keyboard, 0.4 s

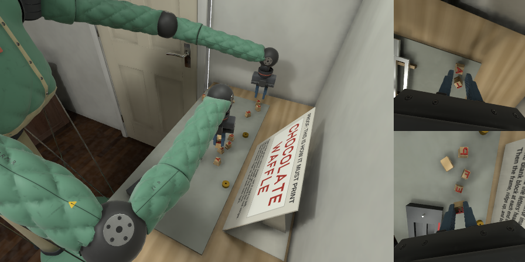R 90 616 611, 5 100 -3, 97 -5 -25, 19. L 334 638 976, 1 100 0, 93 -1 -36, 28. Base. Camera 709, 0 67 74, 100 -1 0

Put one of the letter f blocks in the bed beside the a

R> a106 s39 k1 e12 l3 x6
